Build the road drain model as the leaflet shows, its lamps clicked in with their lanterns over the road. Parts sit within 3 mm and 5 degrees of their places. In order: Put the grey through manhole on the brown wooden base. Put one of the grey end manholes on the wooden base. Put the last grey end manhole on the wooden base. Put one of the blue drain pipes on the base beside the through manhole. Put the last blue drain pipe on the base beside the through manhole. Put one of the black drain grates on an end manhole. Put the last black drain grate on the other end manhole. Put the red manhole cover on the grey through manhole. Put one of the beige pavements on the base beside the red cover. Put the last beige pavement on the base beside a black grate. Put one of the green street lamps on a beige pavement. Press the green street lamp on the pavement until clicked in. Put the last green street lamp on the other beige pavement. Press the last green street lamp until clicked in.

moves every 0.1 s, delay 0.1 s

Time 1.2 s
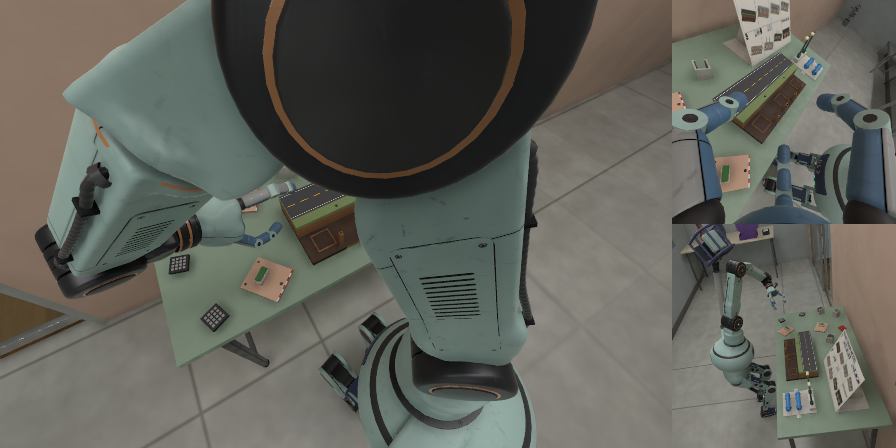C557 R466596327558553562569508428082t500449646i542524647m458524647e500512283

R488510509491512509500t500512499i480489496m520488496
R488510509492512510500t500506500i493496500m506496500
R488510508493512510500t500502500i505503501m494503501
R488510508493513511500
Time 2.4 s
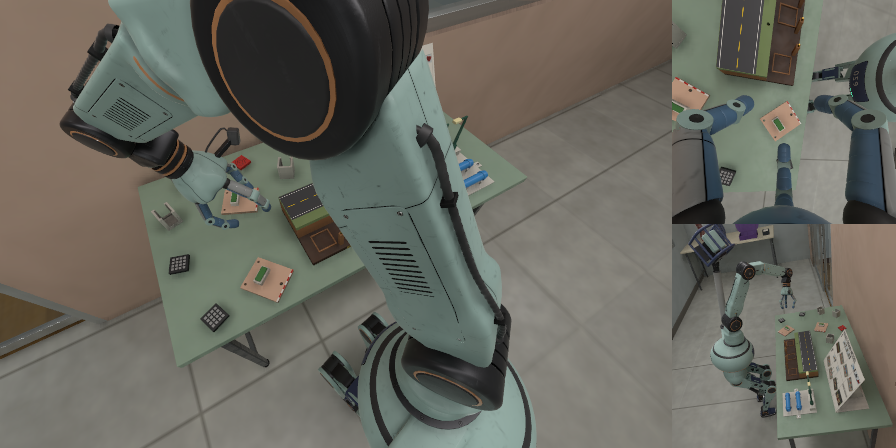C557 R450611337541591510515504401077t500454646i540523646m459523646e495518296

R489510508498513513500
R488511508499513513500
R489511507499512512500
R490511507500512512500
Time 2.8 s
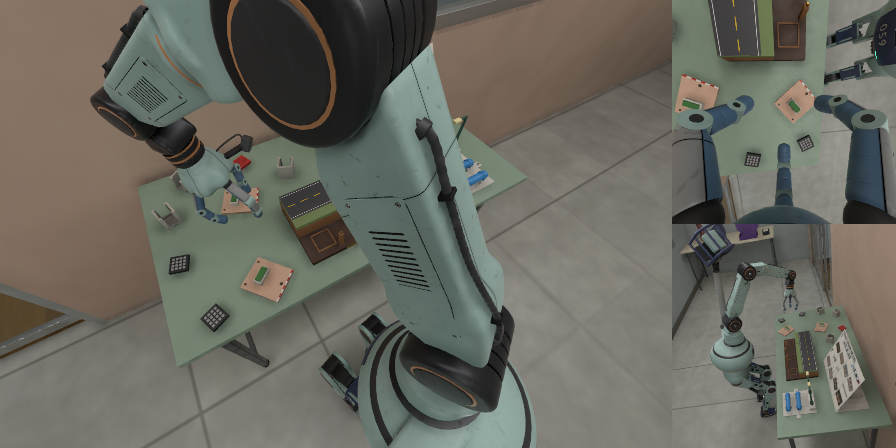C557 R445615339527596501497502400077t500454646i540523646m459523646e496518298

R492508505500509510500
R496503502500504505500
hold
R500500500
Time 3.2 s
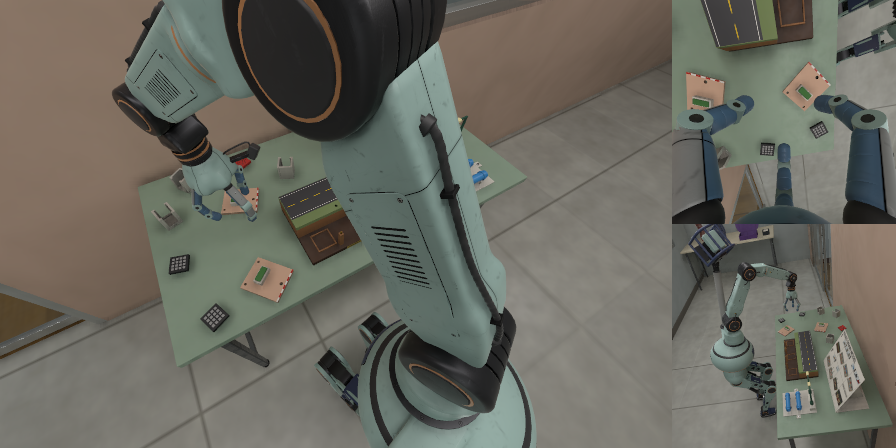C557 R442618341516599499486501401077t500454646i540523646m459523646e497518299

hold
B503502500
B510508500
B520516500
B529523500
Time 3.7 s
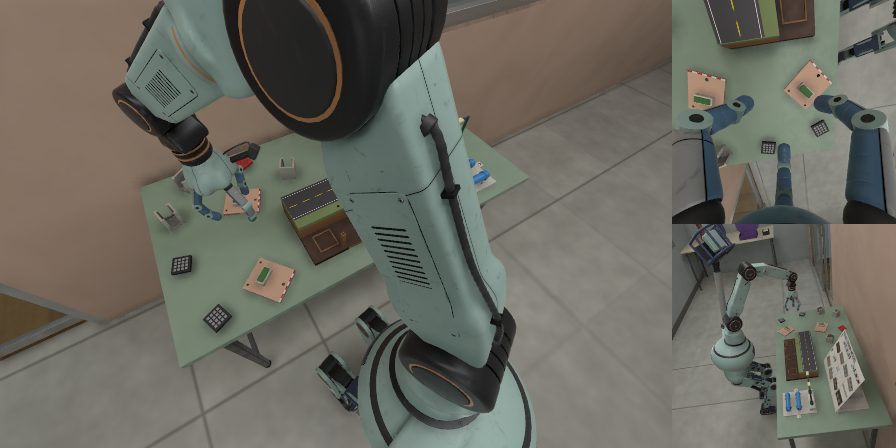C557 R441618341516599499486501401077t500454646i540523646m459523646e496518299

B535528500
B539531500
B540532500
B537530500
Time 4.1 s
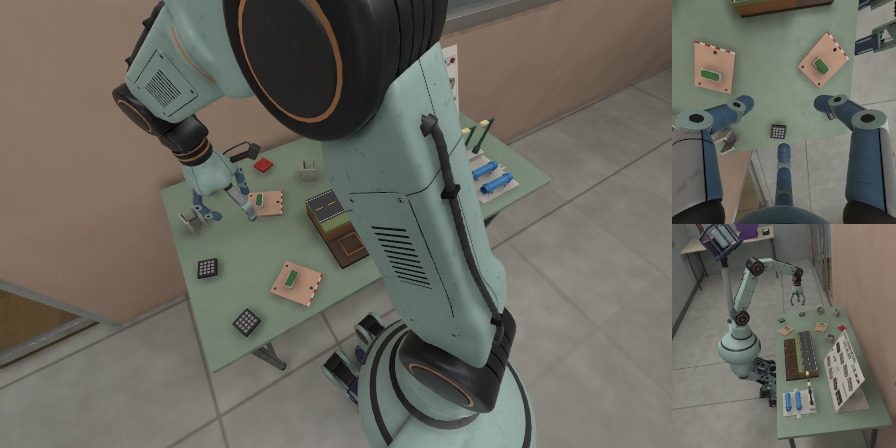C557 R442618341516599499486501401077t500454646i540523646m459523646e498518299

B533527500
B526521500
B516513500
B506505500
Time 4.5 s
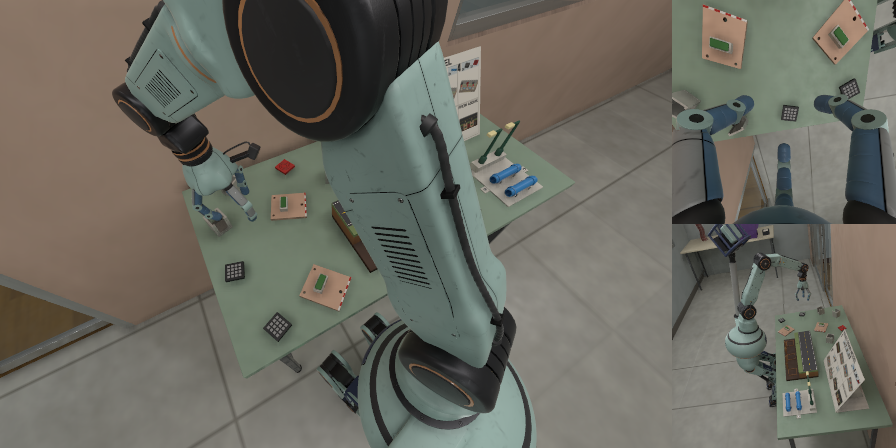C557 R442618341517599499486501401077t500454646i540523646m459523646e499518299

hold
hold
hold
hold
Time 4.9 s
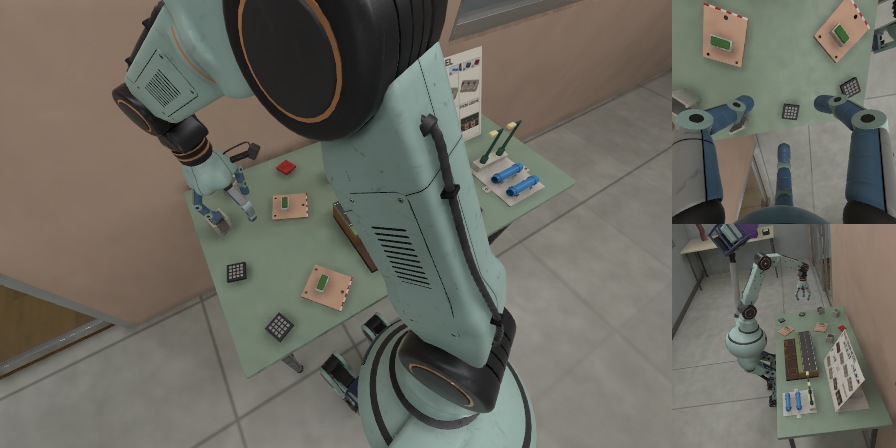C557 R442618341516599499486501401077t500454646i540523646m459523646e497518299

hold
hold
R491507506499505501500
R481515513498510503500
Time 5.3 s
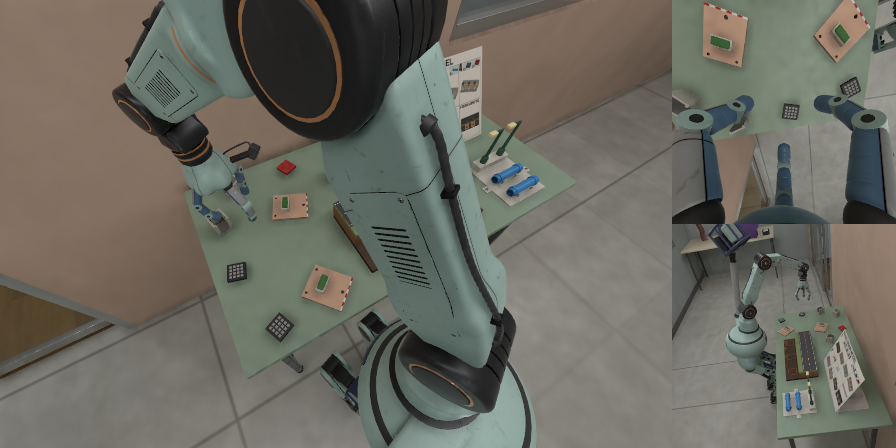C557 R440619342516599498483501401077t500454646i540523646m459523646e496519301

R473521520497514505500
R469523523496516506500
R466525524497517506500
R465526525498518507500
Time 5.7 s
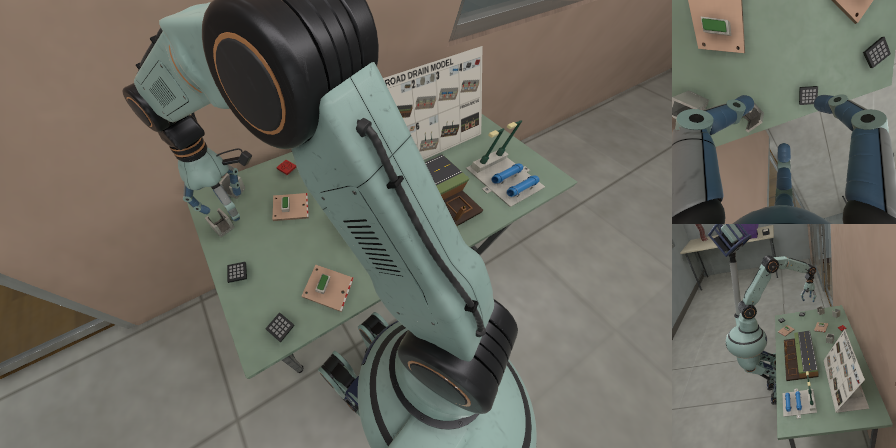C557 R427629351507599490461494408077t500454646i540523646m459523646e486530310

R466526524498518507500
R467527523498517507500
R470529522499517508500
R475530518500516507500
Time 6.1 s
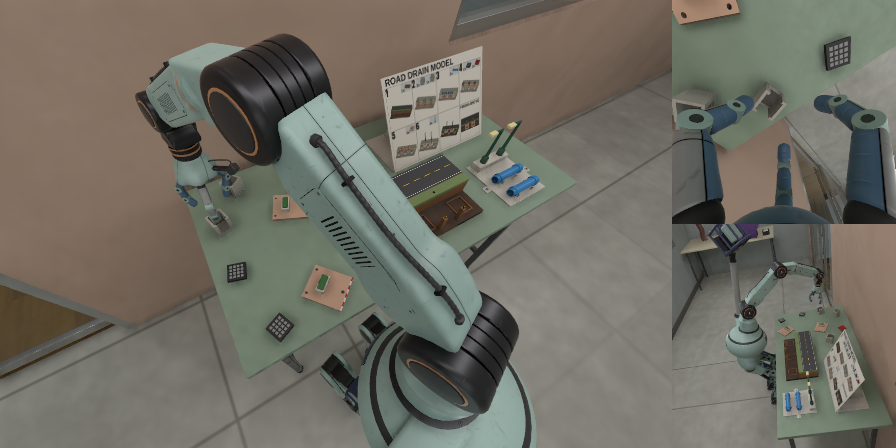C557 R412641361495599487440486421077t500454646i540523646m459523646e478544319

R484529511500511505500
R493524504500506503500
R499514501
hold
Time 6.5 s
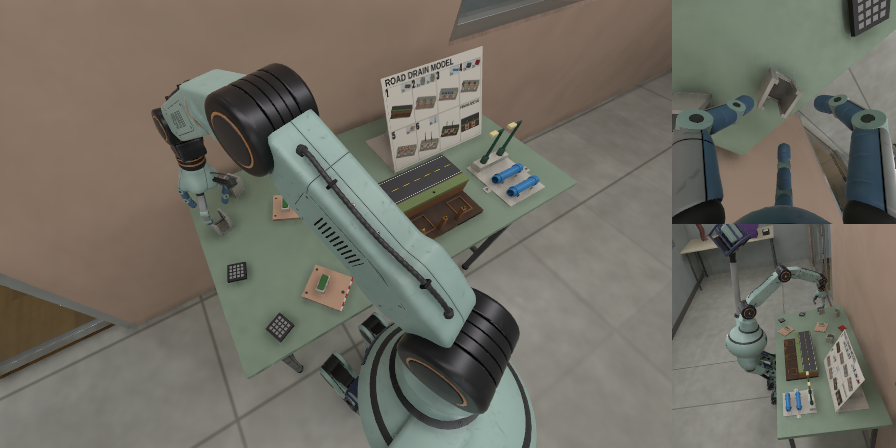C557 R408651364489599487432483428077t500454646i540523646m459523646e476550322

hold
hold
R500505499500500501500
R500511498
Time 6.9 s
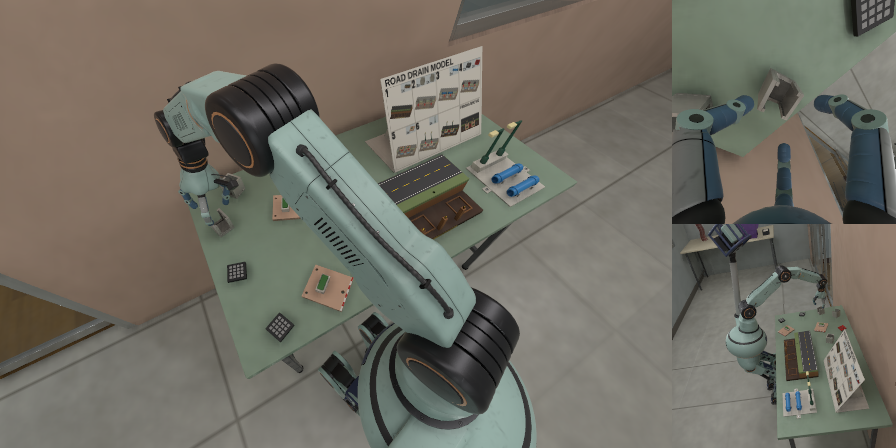C557 R408651364488599487432483428077t500454646i540523646m459523646e476551322

R500514497
R500516498
R501516499
R500516499
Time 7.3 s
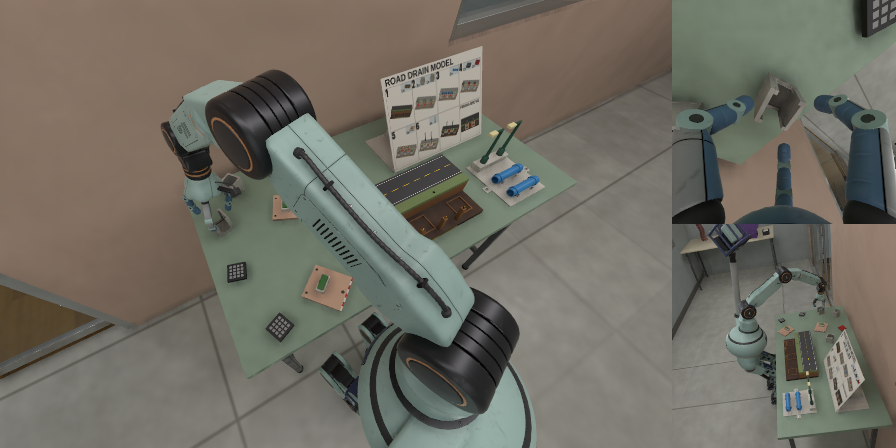C557 R408659363488598487432482428077t500454646i540523646m459523646e474553323

R500513500
R500511500
hold
R500502500
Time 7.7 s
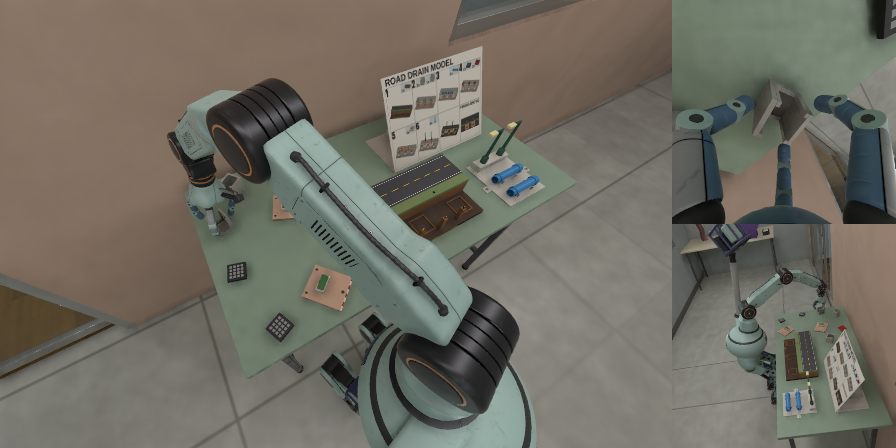C557 R408663363488598487432482428077t500454646i540523646m459523646e473556324

hold
Rt500512500i490494500m510494500
hold
Rt500512500i490494500m510494500
Rt500505500i491495500m509495500
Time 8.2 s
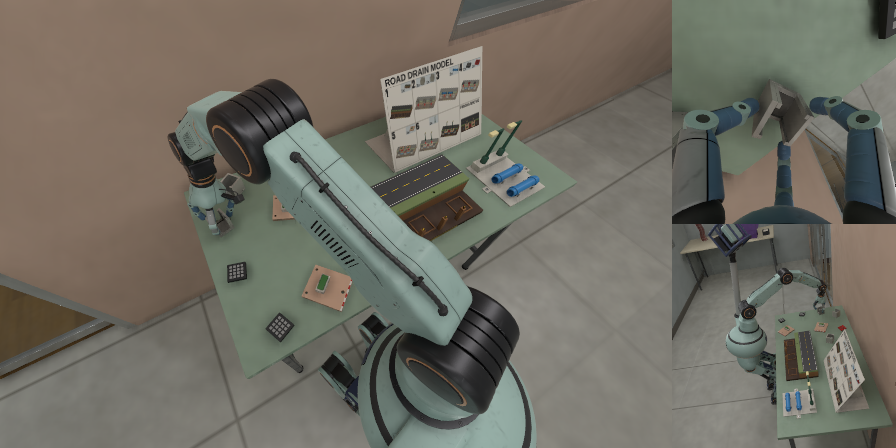C557 R408664363488598487432482428058t500464647i533519647m467519647e473556324

Rt500501500i499499500m501499500
Rt500505499i493496498m507496498
R500500500500499500500t500510497i487493495m513493495
Rt500513496i484491494m516491494
hold
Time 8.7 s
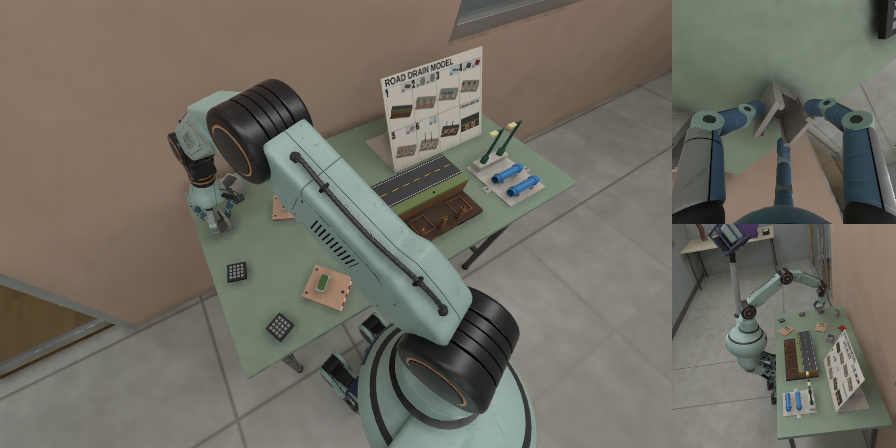C557 R408664363488598487433482428053t500466647i531517646m469517646e473556324

Ri485493495m515493495
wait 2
R503488500500502500500i484493495
R508476500500505500500
R524472499500510500500
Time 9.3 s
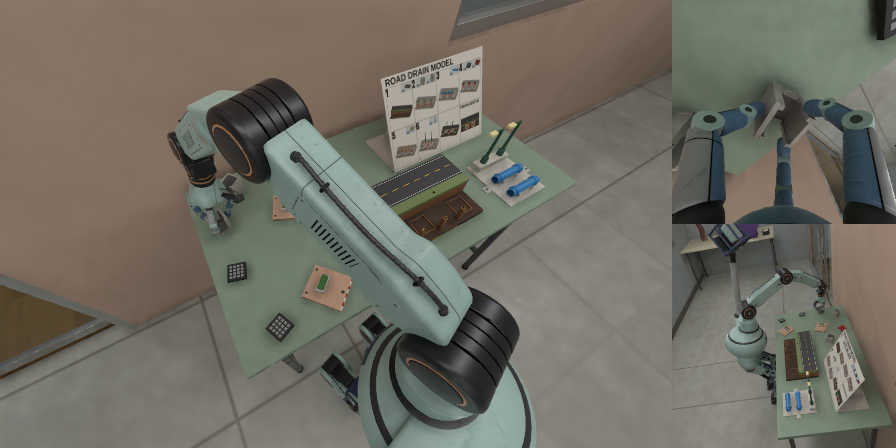C557 R409662363488598487432482429052t500467646i530517646m470517646e474554323

R539475499500515500500
R547478500500517500500
R551481500500518499500
R552484499500518499500
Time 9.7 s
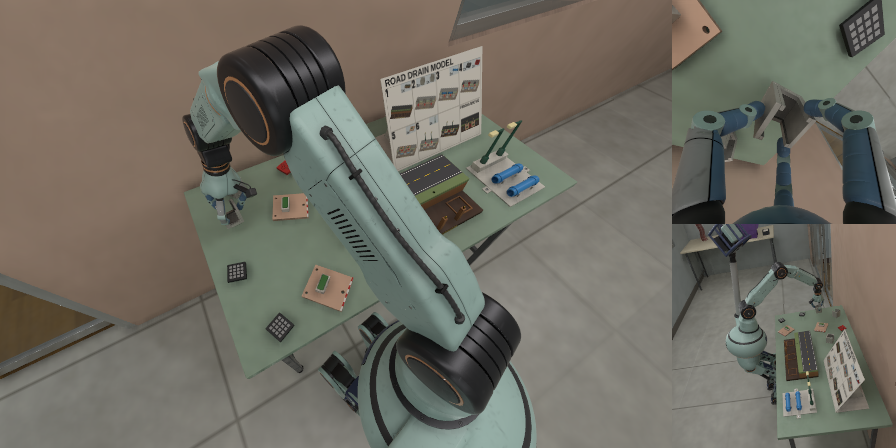C557 R423651363485598490419482444052t500467646i530517646m470517646e485539320

R553486499500518499500
R553487499499519499500
R553488499499519499500
R552489500500518499500
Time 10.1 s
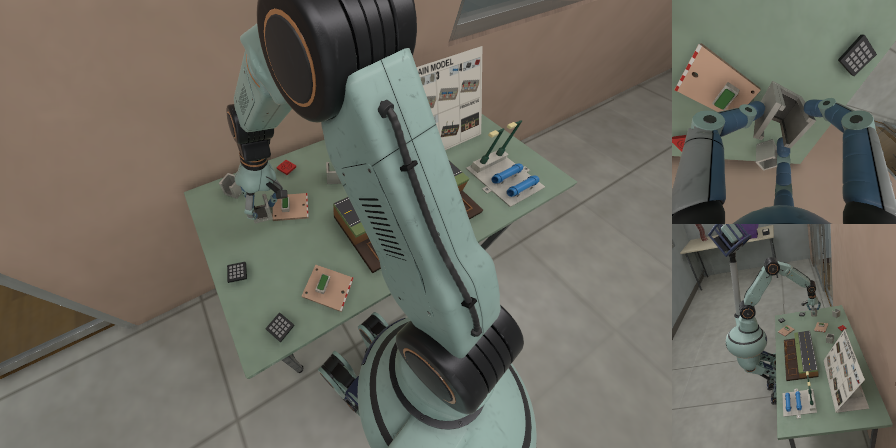C557 R449643363483598495406482472052t500467646i530517646m470517646e501523313

R553489500500518499500
R552490499500517499500
R553491500500518499500
R553492500499518499500
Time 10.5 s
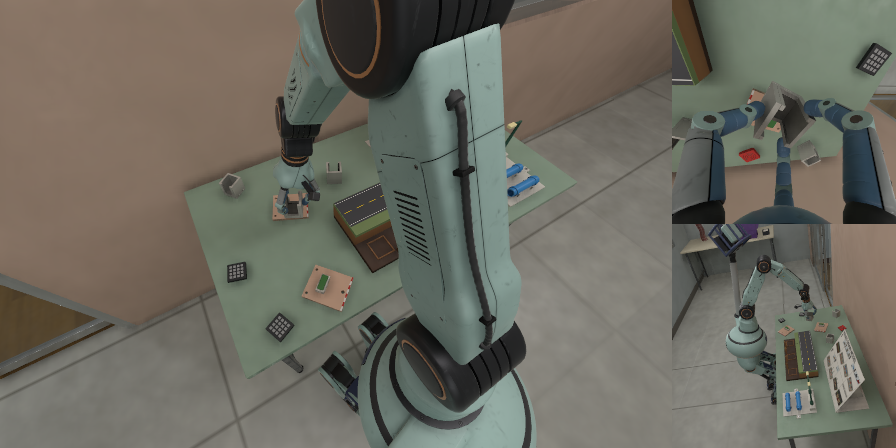C557 R473639363482598501402482499052t500467646i530517646m470517646e513515307

R553492500499518499500
R552492500500518499500
R552493500500518499500i484494495m516494495
R553494499499518499500
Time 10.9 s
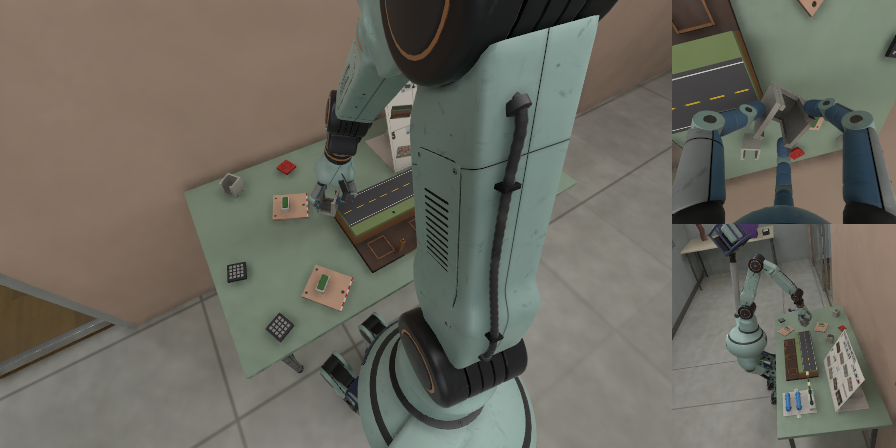C557 R494636363483598505404482523052t500467646i530517646m470517646e519511302

R554494500499518499500
R553495500500518499500
R554496500500518498500
R554496500500518499500
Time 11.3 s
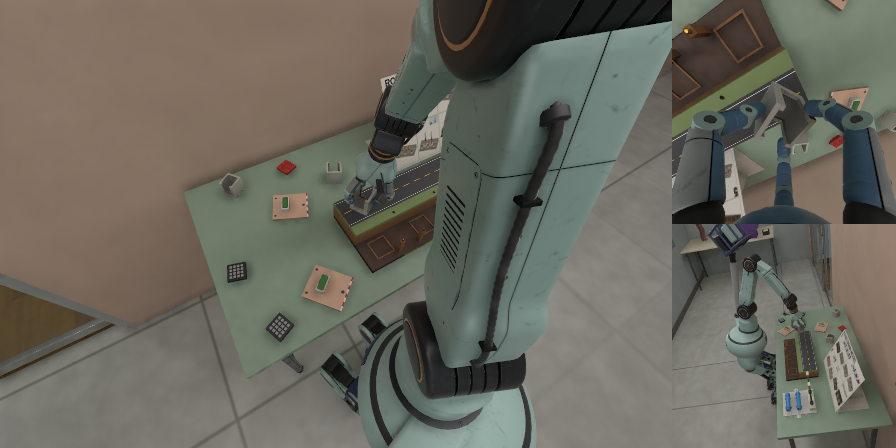C557 R517633363484598509414482548052t500468646i530517646m470517646e525508297

R554497501500518499500
R554500501499518499500
R553502501499519499500
R549506501500517499500
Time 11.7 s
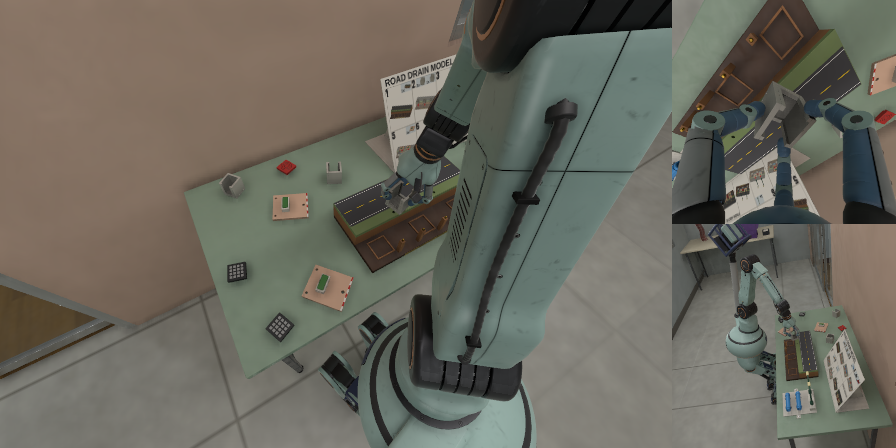C557 R544632364487598512434482573052t500468646i530517646m470517646e531508299

R544510500500515498500
R528516501500511498500
R512519501500506499500
R504513501
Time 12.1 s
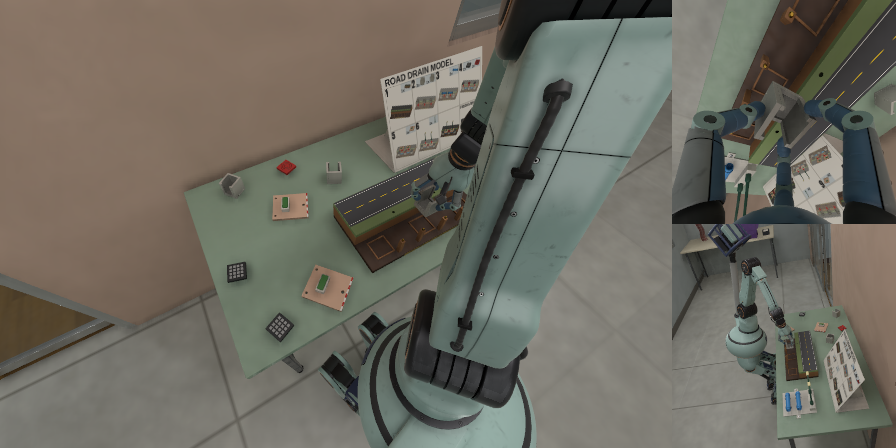C557 R559638364491599515449483584052t500468646i530517646m470517646e536511305

hold
hold
R500500500
R500501500
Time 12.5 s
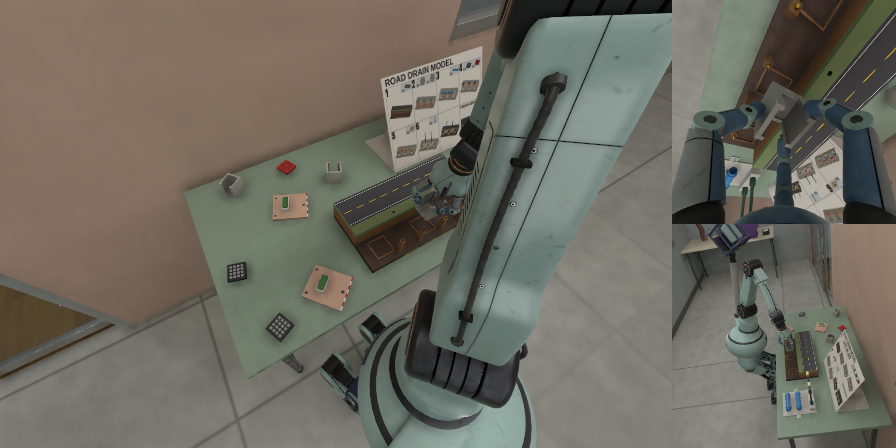C557 R560640364492599515450483585052t500468646i530517646m470517646e537511306

R501506501
R502512501
R502516502
R502519502
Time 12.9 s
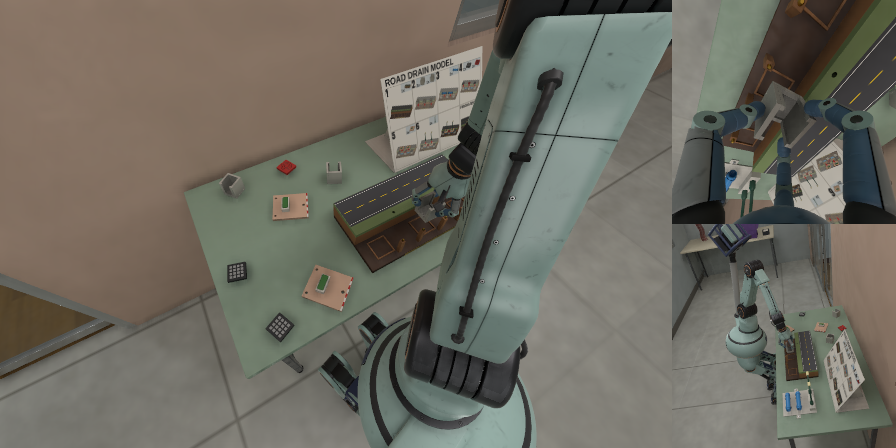C557 R561643364492599515450483585052t500468646i530517646m470517646e538512309

R502520501
R501519500t500510497i483494495m516494495
R500517500
R499514500
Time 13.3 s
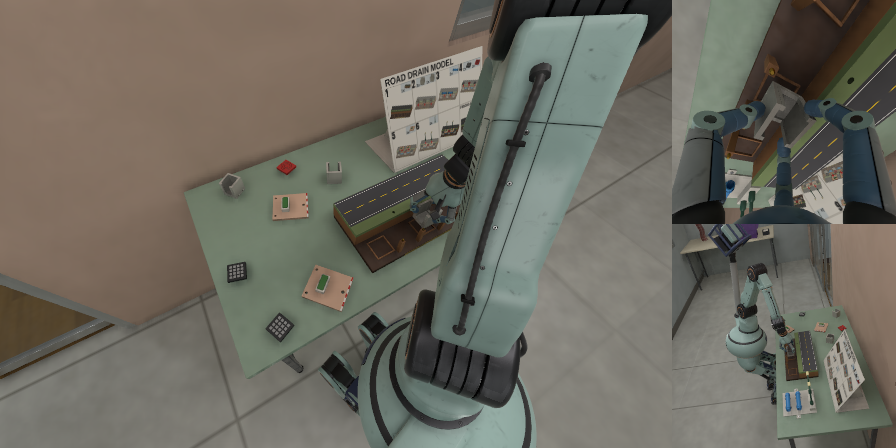C557 R561652365492599515450483585052t500468646i530517646m470518646e541516316

R500508500
hold
hold
hold
R500501499500499500500
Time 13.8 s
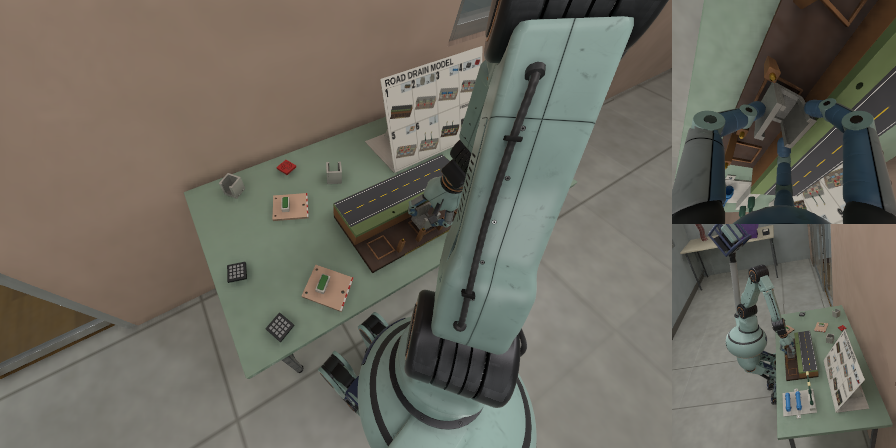C557 R561655365492599515450483585052t500468646i530518646m470518646e542518319

R500503498500498500500
R501504498500498501500
R501504499
R500504500
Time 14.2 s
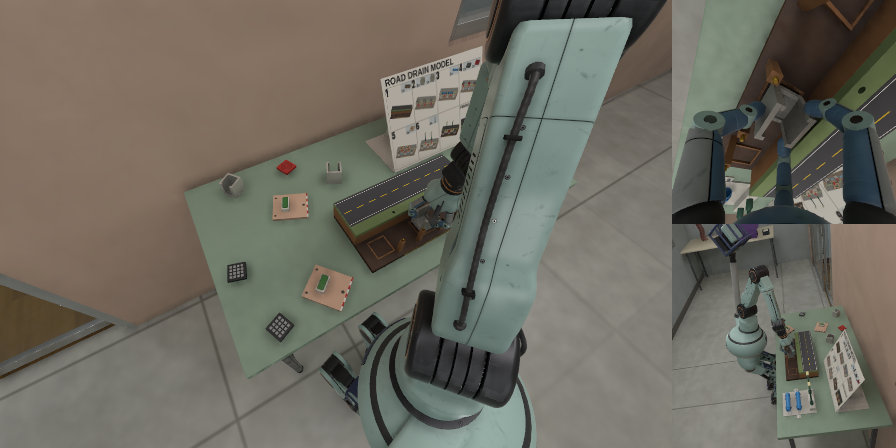C557 R561656364491599514448483584052t500468646i530518646m470518646e542519320

R499504500
R500504500
R500504500
R500504500
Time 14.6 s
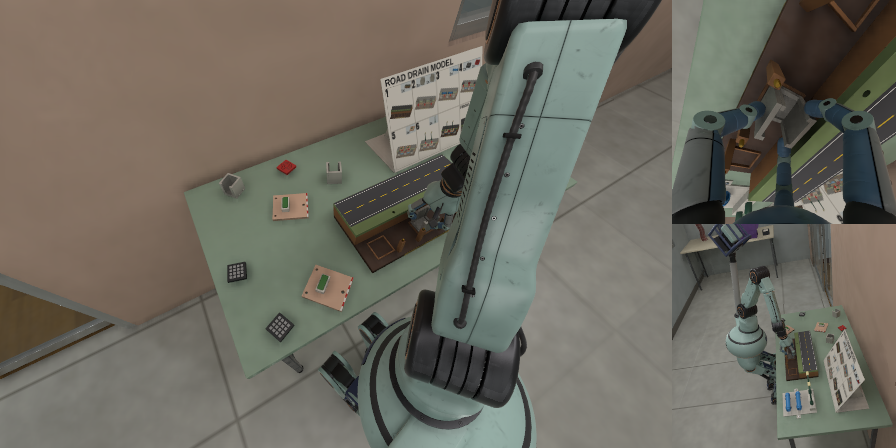C557 R561658364490599514448483583052t500468646i530518646m470518646e543520321

R500504500
R500503500
hold
hold
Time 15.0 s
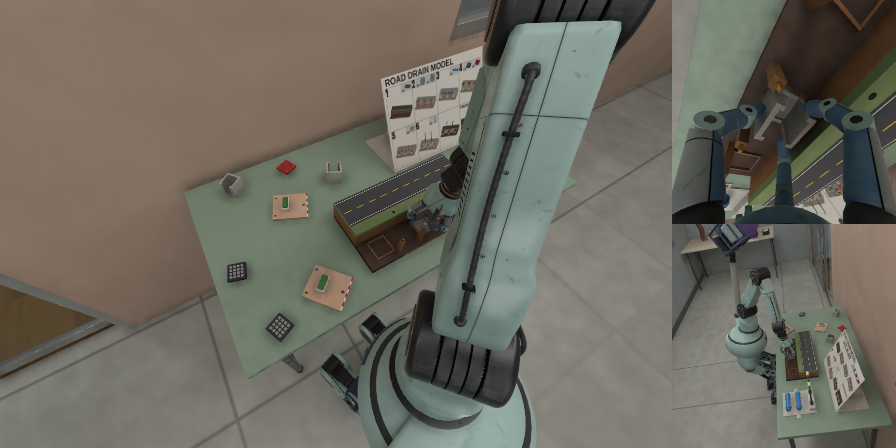C557 R561660364490598515448483583054t500467646i531518647m469518647e544520323

Rt500505499i490496498m510497498
Rt500501500i499500500m501500500
Rt500498500i502501500m498501500
Rt500496500i503502500m497502500
Rt500491500i506503500m494503500
Rt500492500m494503500
Ri503502500m497501500
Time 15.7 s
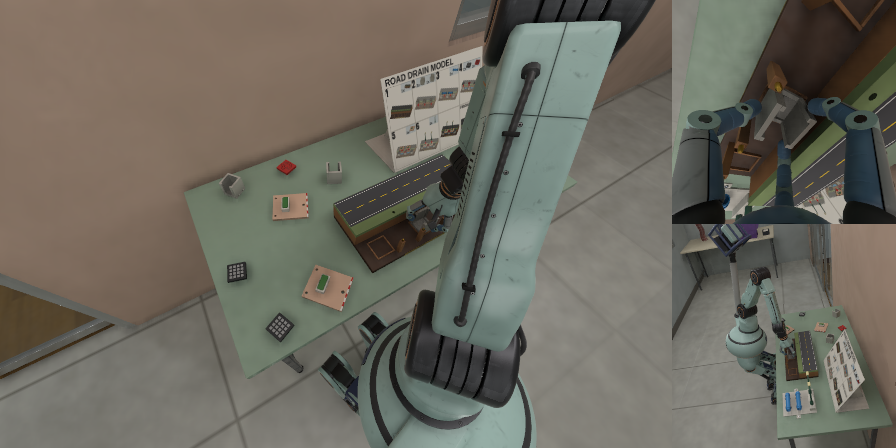C557 R561660364490598514448483583067t500459646i536521647m464521647e544521323

hold
hold
hold
R500487500
R499475501500499499500
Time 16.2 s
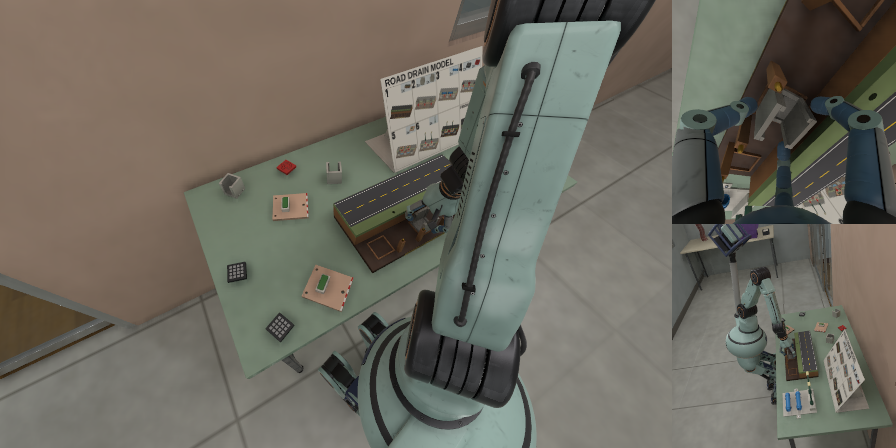C557 R561659364490599514448483583069t500458646i537522647m463521647e544521323

R493473504502495496500
R487478509503491494500
R483485513504489492500
R481491515506487490500t500495500i504502500m497502500
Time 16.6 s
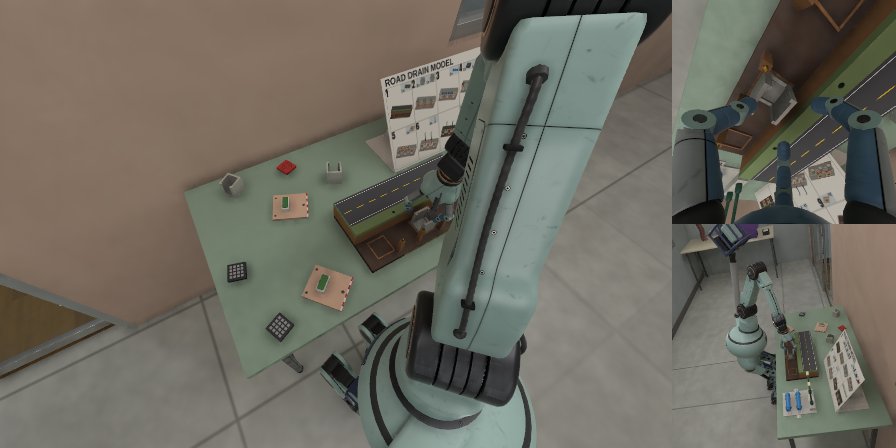C557 R558649367496598517439484578069t500458646i537522647m463521647e538515314

R479495515507487490500
R478495516508487490500
R477495517508487491500t500499500
R475496519509486492500
